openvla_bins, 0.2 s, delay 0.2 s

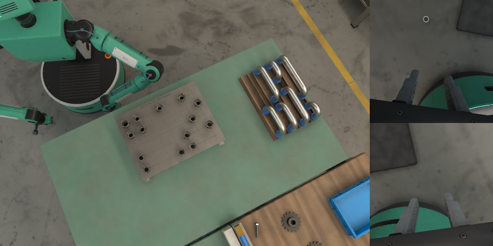R -906 5 1809, -1 23 97, -100 7 -2, 42. L -470 -81 1829, 0 23 97, -100 7 -2, 42. Base. Camera 2081, -1 -24 -97

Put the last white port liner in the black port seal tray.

128 130 136 128 128 128 98 128 130 136 128 128 128 97 128 128 128
